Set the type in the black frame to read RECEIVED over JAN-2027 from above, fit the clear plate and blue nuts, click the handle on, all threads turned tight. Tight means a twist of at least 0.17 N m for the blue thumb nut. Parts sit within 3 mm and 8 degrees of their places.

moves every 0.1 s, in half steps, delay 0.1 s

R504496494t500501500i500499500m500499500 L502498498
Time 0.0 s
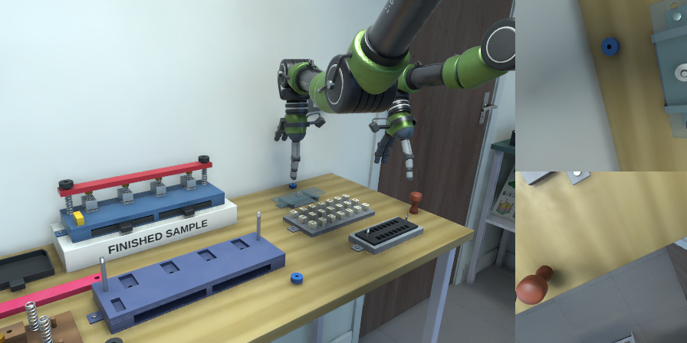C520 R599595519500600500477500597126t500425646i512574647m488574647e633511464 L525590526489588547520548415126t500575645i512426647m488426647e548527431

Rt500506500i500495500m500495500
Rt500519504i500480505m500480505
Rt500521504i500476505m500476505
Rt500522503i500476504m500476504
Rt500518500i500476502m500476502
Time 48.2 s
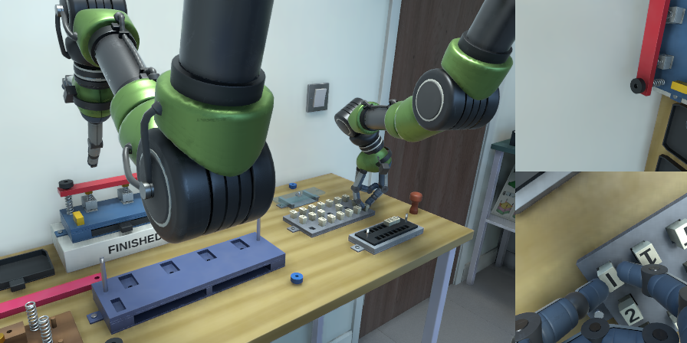C520 R578614500495600496401494485000t500497644i512520648m488479598e584532419 L424546432452555568531583455126t500575645i512426647m488426647e490537337

Rt500502497
hold
hold
hold
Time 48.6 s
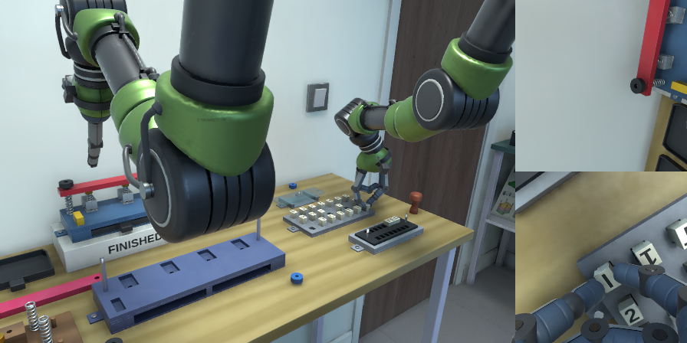C520 R578614500495600496401494485000t500494643i512517646m488478598e584532419 L424546432452555568531583455126t500575645i512426647m488426647e490537337

hold
R502472498502500502500
R502448498504500502500
R502438496506508504500
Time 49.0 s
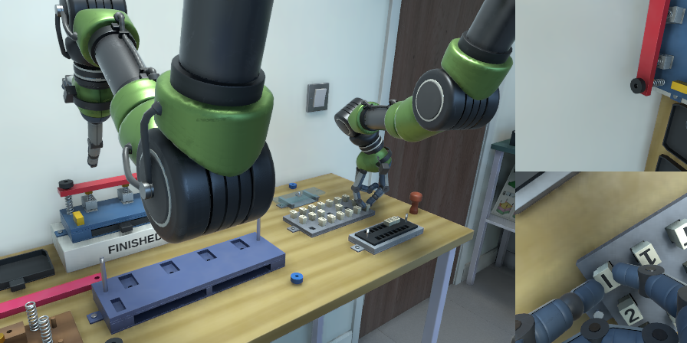C520 R578613500495600496401494485000t500493643i512516646m488478598e585532419 L424546432452555568531583455126t500575645i512426647m488426647e490537337

R502446492506518504500
R501462488506534508500
R501478484506548510500
R501490480509564514500
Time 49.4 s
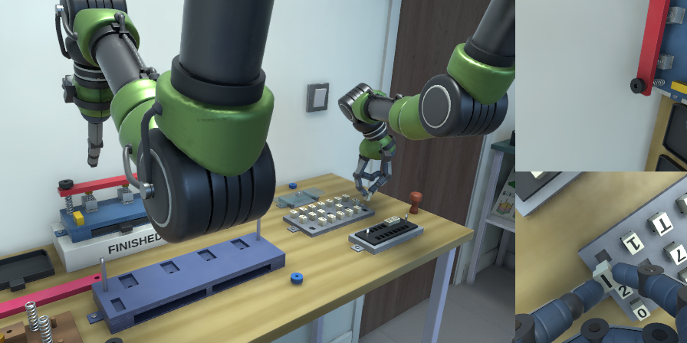C520 R578604499492600500401492493000t500493643i512516646m488478598e586534415 L424546432452555568531584455126t500575645i512426647m488426647e490537337

R501496474511574516500
R500498468511586520500
R500500462513594521500
R500498458513602521500
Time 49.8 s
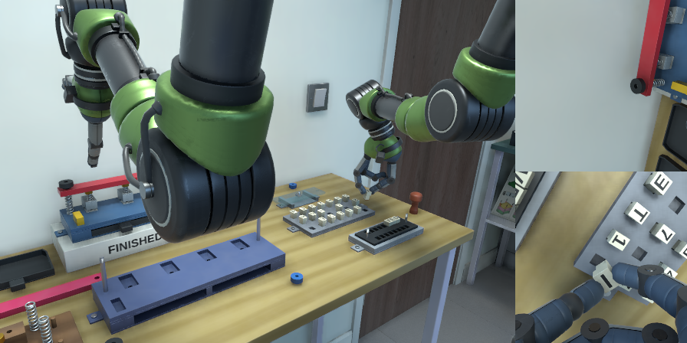C520 R578603496485598511407483531000t500493643i512516646m488478598e588535411 L424547432452555568531583455126t500575645i512426647m488426647e490537337

R500500456513606521500
R500500454513612519500
R500500452513618517500
R498500452513620515500
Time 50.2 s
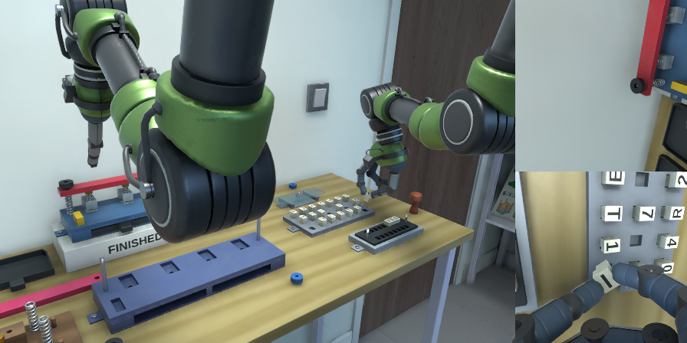C520 R577603490485595528443469576000t500493643i512516646m488478598e591538403 L424546432452555568531583455126t500575645i512426647m488426647e490537337

R496498450513622513500
R496498452512622509500
R496498452510622506500
R496500454506620500500
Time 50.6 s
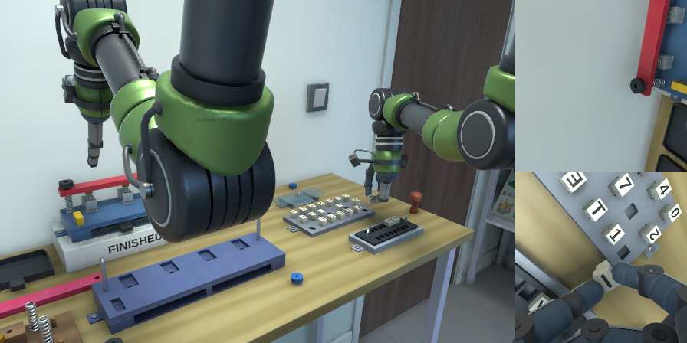C520 R577603483502592540506460591000t500493643i512516646m488478598e593540391 L424546432452555568531583455126t500575645i512426647m488426647e490537337

R496500458504616498500
R496500460502610494500
R496498466500604494500
R496498468498596492500
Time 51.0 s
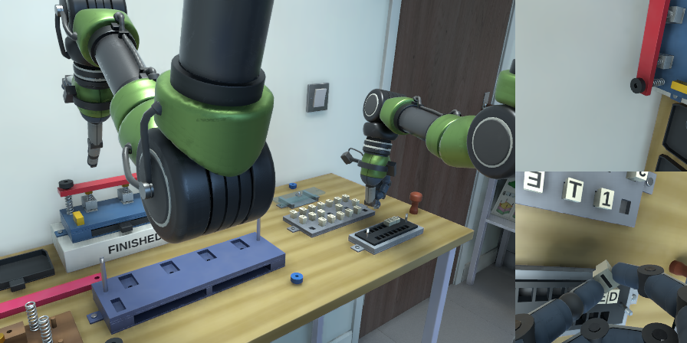C520 R577603476529590533560456567000t500493643i512516646m488478598e593540386 L424546432452555568531583455126t500575645i512426647m488426647e490537338

R497500472498588492500
R497506478498576490500
R497512484498564490500
R500520490496548492500
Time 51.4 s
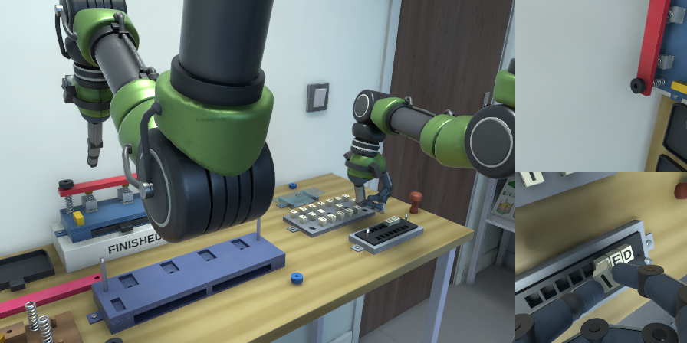C520 R577603471545588512583453529000t500493643i512516646m488478598e593540387 L424546432452555568531583455126t500575645i512426647m488426647e490537337

R500524492496532494500
R500518496
hold
R502502498500502500500
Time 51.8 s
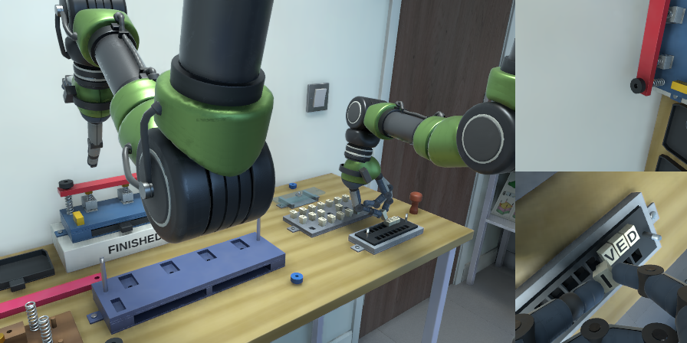C520 R576607469550587500586450511000t500493643i512516646m488478598e591540390 L424547432452555568531583455126t500575645i512426647m488426647e490537337

hold
hold
hold
R504504502490504506500
R506508504485506513500
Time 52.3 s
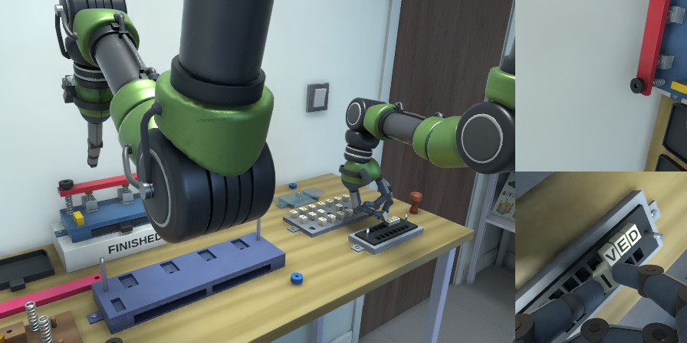C520 R576607469550587499586450511000t500493643i512516646m488478598e591540390 L424546432452555568531583455126t500575645i512426647m488426647e490537337

R506510504485506513500
R504512502
R500510498
R498506498
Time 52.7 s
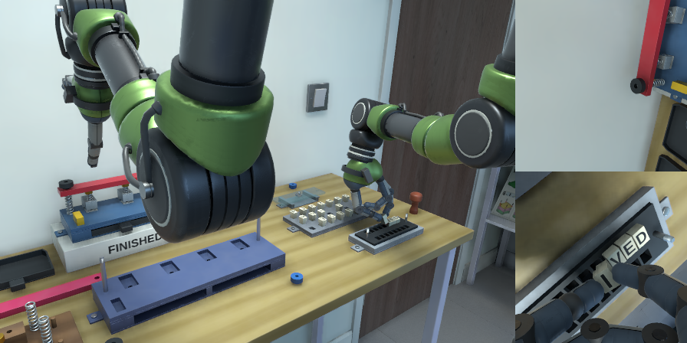C520 R577609470545589491589456512000t500493643i512516646m488478598e591539394 L424547432452555568531583455126t500575645i512426647m488426647e490537337

R496502498
R496502498500500502500
R500500498502500510500
R504498500503500522500
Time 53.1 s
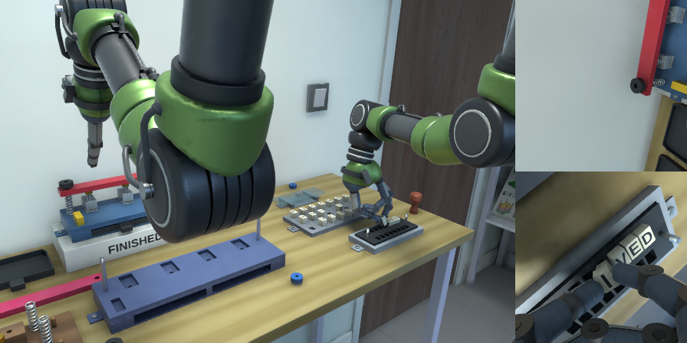C520 R576610470544589491590457512000t500493643i512516646m488478598e591539395 L424546432452555568531583455126t500575645i512426647m488426647e490537337

R510498498506500536500
R516498495508500544500
R520500493510500548500
R520500495510500548500
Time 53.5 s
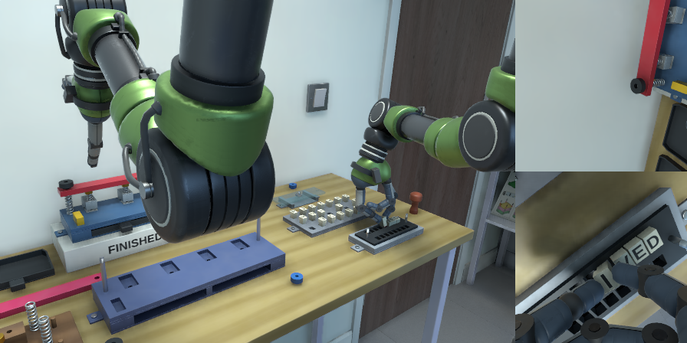C520 R577610470526596493596475511000t500493643i512516646m488478598e593540391 L424546432452555568531583455126t500575645i512426647m488426647e490537337

R514500495508500534500
hold
hold
R500498500500500502500
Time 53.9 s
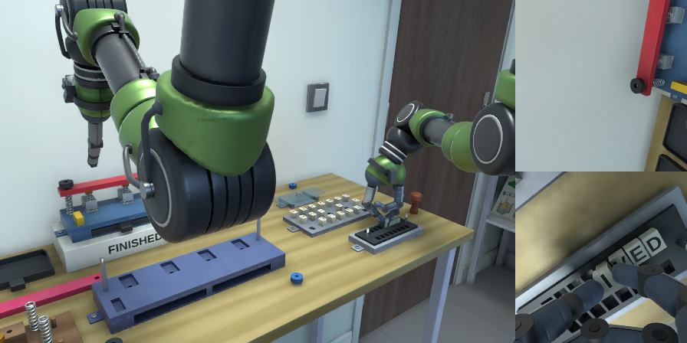C520 R579610469508600497599492510000t500493643i512516646m488478598e594540387 L424546432452555568531583455126t500575645i512426647m488426647e490537337

hold
hold
R502500498
Rt500487505i500508500
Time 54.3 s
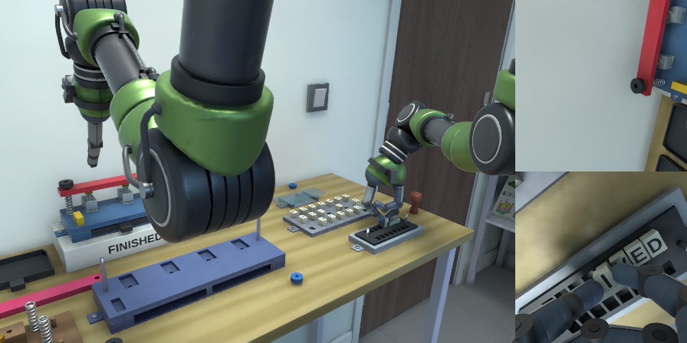C520 R579610469507600497599493510000t500493643i512516646m488478598e594540387 L424546432452555568531583455126t500575645i512426647m488426647e490537338

Rt500480506i500513499
Rt500475507
R500498498t500494502i500506500
Rt500510498i500498501
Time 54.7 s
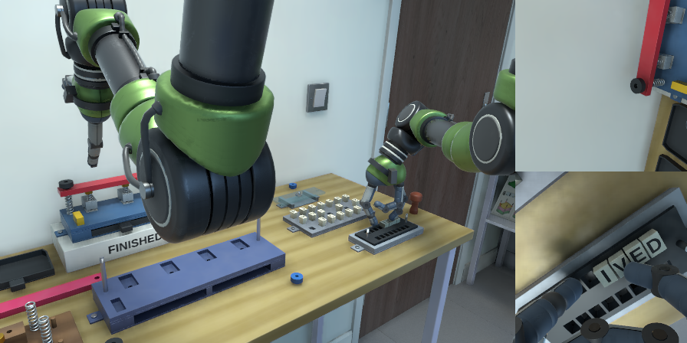C520 R579611469507600497599493510012t500473649i512527645m488478598e594540387 L424546432452555568531583455126t500575645i512426647m488426647e490537337

Rt500518496i500495501
Rt500515496i500495501
hold
Ri500498500
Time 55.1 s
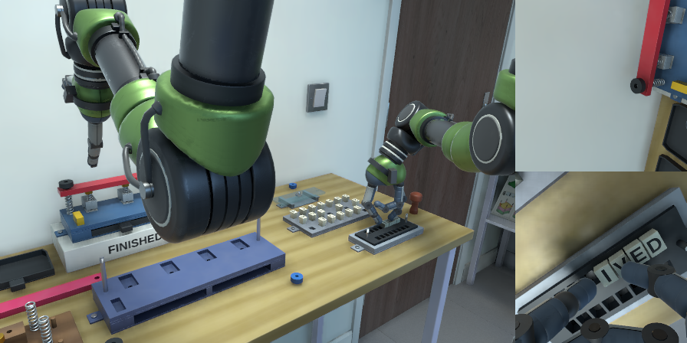C520 R579610469507600497599493510000t500489646i512523647m488478598e594540387 L424546432452555568531583455126t500575645i512426647m488426647e490537337

Rt500502499
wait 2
R500486498504492502500
R500476498508484502500
R498476500512468503500
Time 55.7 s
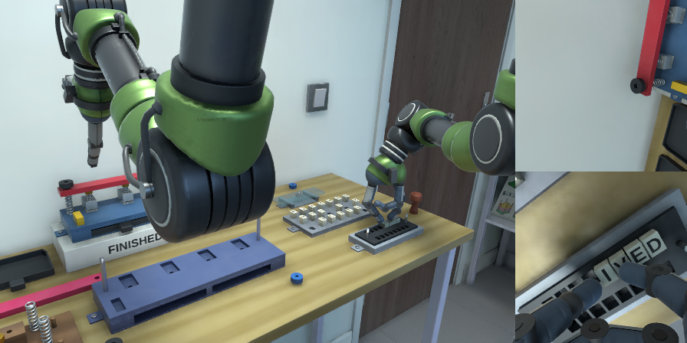C520 R579610469507600498599493512000t500492645i512522647m488478598e594540387 L424546432452555568531583455126t500575645i512426647m488426647e490537337

R494484500514456501500
R490492504516440501500
R486496507520428499500
R482498511522418497500
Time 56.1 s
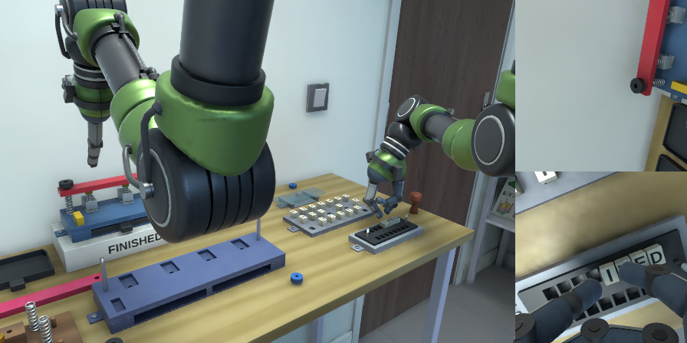C520 R578607470505600508593492537000t500492645i512522647m488478598e594540386 L424546432452555568531583455126t500575645i512426647m488426647e490537337

R479500513524410495500
R477500515524402493500
R475498517523394489500
R473498519521390485500
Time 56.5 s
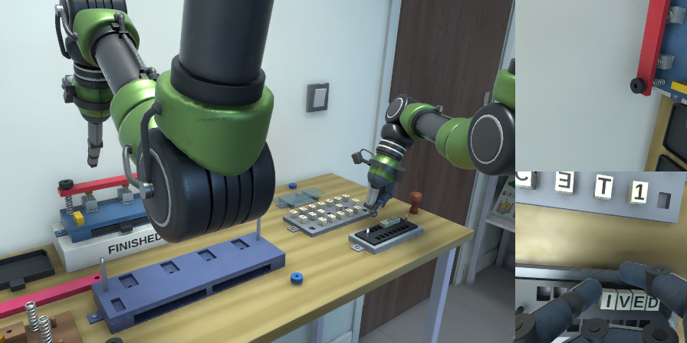C520 R574607473500597523562482576000t500492645i512522647m488478598e594540388 L424546432452555568531583455126t500575645i512426647m488426647e490537337

R473498519519386481500
R471498521515384479500
R471498521513382477500
R471498521511382475500
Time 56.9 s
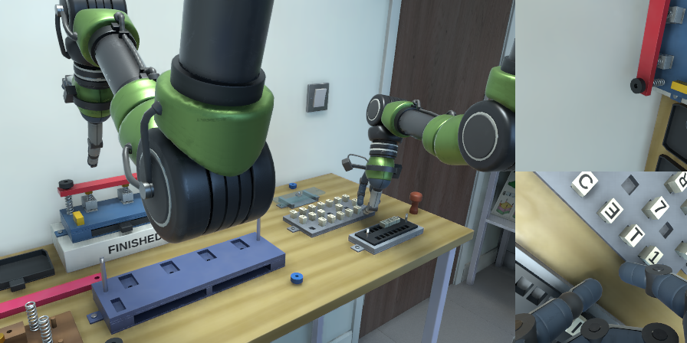C520 R570607477492595531501469595000t500492645i512522647m488478598e592540391 L424546432452555568531583455126t500575645i512426647m488426647e490537337

R471498521507382474500
R471498521503386472500
R471498521497388472500
R473498521493392472500
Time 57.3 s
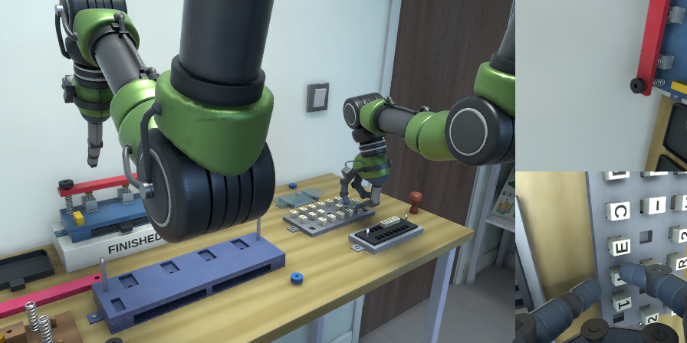C520 R565607481486595527438470573000t500492645i512522647m488478598e590539396 L424546432452555568531583455126t500575645i512426647m488426647e490537337

R475498521489398475500
R477498519485404479500
R481498517483412481500
R485502513481422483500
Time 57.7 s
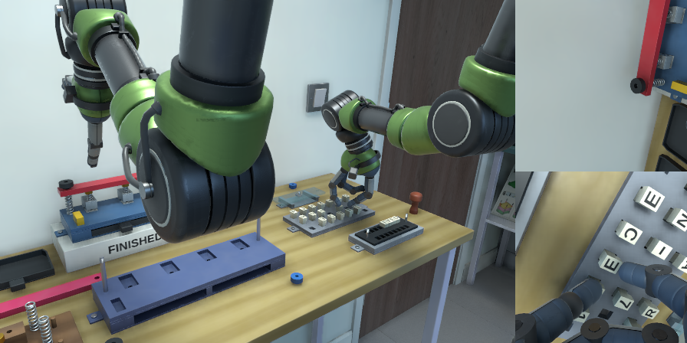C520 R560607484487598513405484527000t500492645i512522647m488478598e585537403 L424546432452555568531583455126t500575645i512426647m488426647e490537337

R488506509483432487500
R490514506486448491500
R494520502488462493500
R498516502492478494500
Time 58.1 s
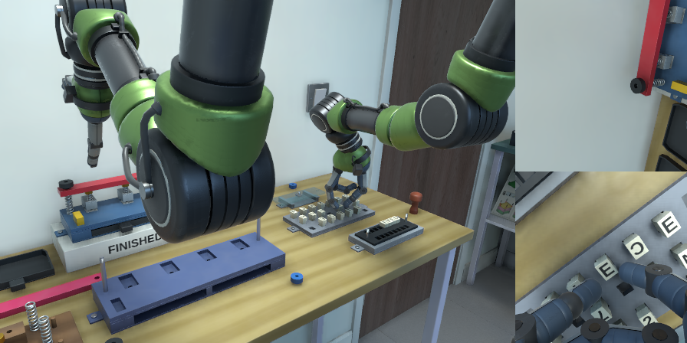C520 R558609486493600499401492491000t500492645i512522647m488478598e582536408 L424546432452555568531583455126t500575645i512426647m488426647e490537337

hold
R500502498
hold
hold
hold
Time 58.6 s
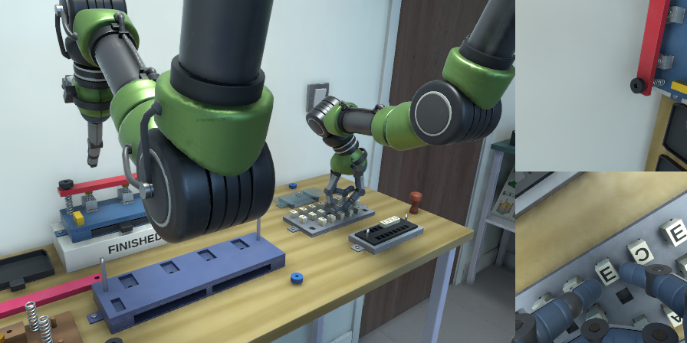C520 R558611486495600496401494485000t500492645i512522647m488478598e581535410 L424546432452555568531583455126t500575645i512426647m488426647e490537337

R500502498
R500508498
R500512498
R500512498
R502510498
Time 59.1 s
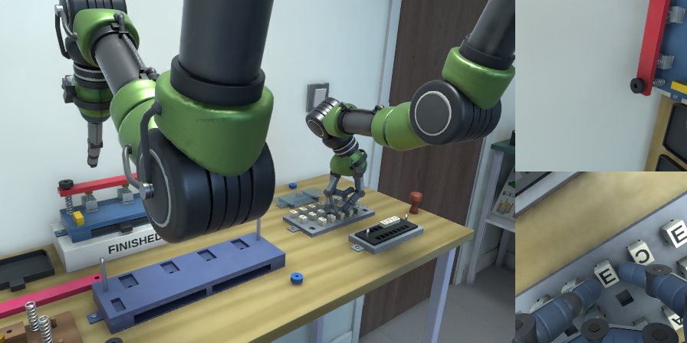C520 R558612486495600496401494485000t500492645i512522647m488478598e581535410 L424546432452555568531583455126t500575645i512426647m488426647e490537337

R502508498
R502504498
hold
hold
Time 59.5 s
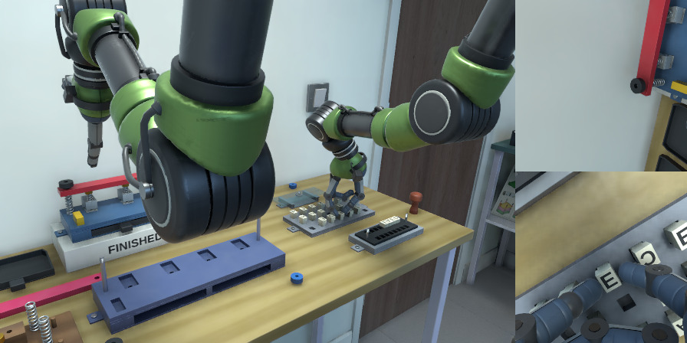C520 R558613486495600496401494485000t500492645i512522647m488478598e580535410 L424546432452555568531583455126t500575645i512426647m488426647e490537337

Rt500503499i500496500
hold
hold
Rt500503499i500497500
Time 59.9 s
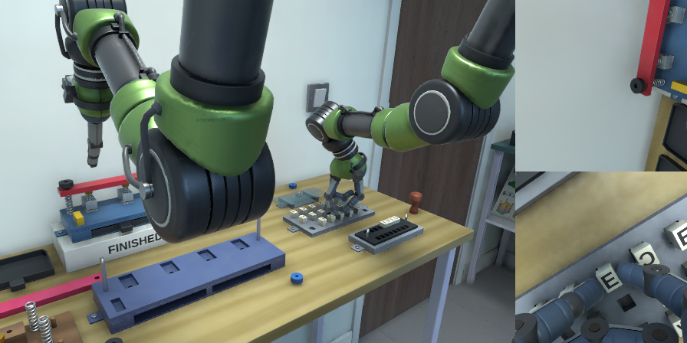C520 R558613486495600496401494485000t500494644i512520647m488478598e580535410 L424546432452555568531583455126t500575645i512426647m488426647e490537337

Rt500504498i500495499
Rt500505498i500494499
Rt500506497i500493498
Ri500491498
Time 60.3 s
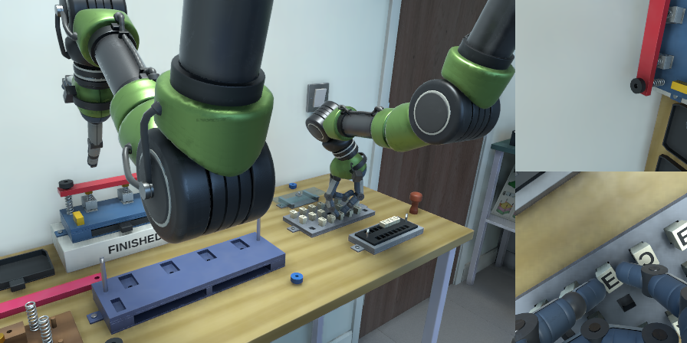C520 R558613486495600496401494485000t500495644i512519647m488478598e580535410 L424546432452555568531583455126t500575645i512426647m488426647e490537337

Ri500490497
hold
hold
R502472498502500502500
R502448498504502502500
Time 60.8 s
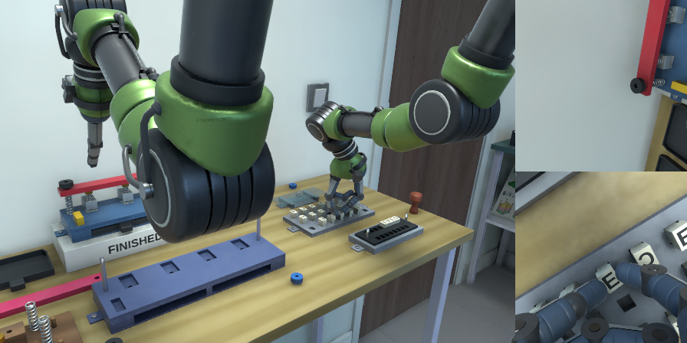C520 R558613486495600496401494485000t500496643i512519647m488478598e580535410 L424546432452555568531583455126t500575645i512426647m488426647e490537337

R502438498506508504500
R502444496506518506500
R506464492506534510500
R508478490509548514500
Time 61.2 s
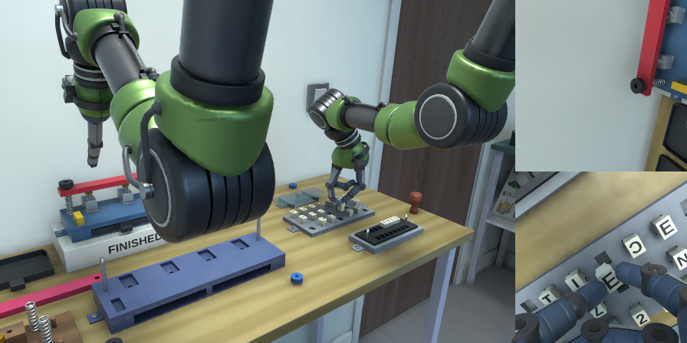C520 R558605486493600499401493489000t500496643i512519647m488478598e582536407 L424546432452555568531583455126t500575645i512426647m488426647e490537337

R511492485509562518500
R515496481509574520500
R517498477511584523500
R519498475511594523500
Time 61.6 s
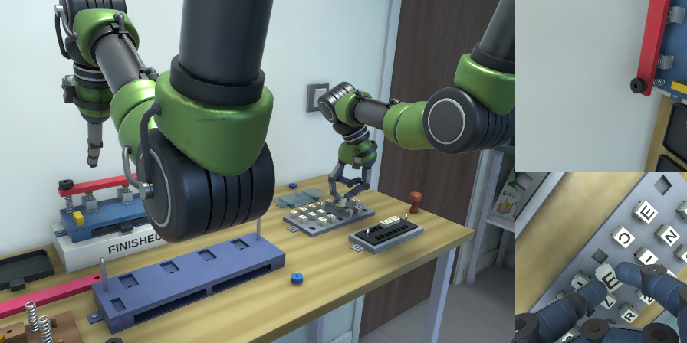C520 R559603484485599508403484520000t500496643i512519647m488478598e585537404 L424547432452555568531583455126t500575645i512426647m488426647e490537337

R521500473511600525500
R523500471511608523500
R523500471513612521500
R521500469511618520500
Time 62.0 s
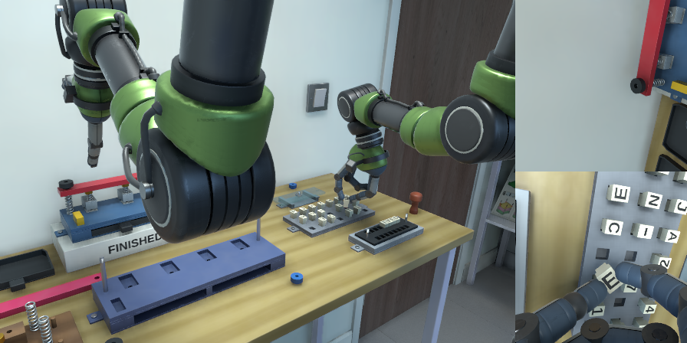C520 R562603481480595525431469565000t500496643i512519647m488478598e589539397 L424546432452555568531583455126t500575645i512426647m488426647e490537337

R520500467511620516500
R520498467511622514500
R520498467510622508500
R521498469510622504500
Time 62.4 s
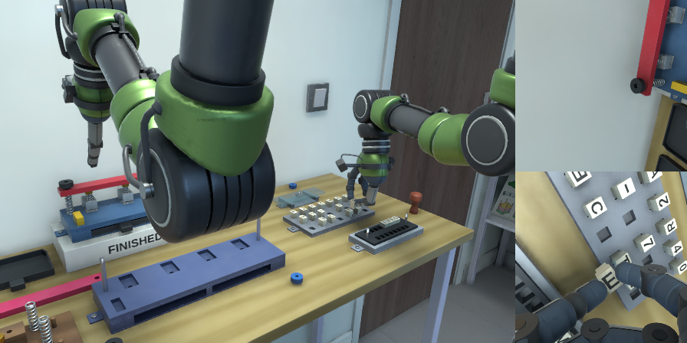C520 R566603477494591541490459591000t500496643i512519647m488478598e593540387 L424546432452555568531583455126t500575645i512426647m488426647e490537337

R519500471508618500500
R517500473508616496500
R515500475504610494500
R515500479502604492500
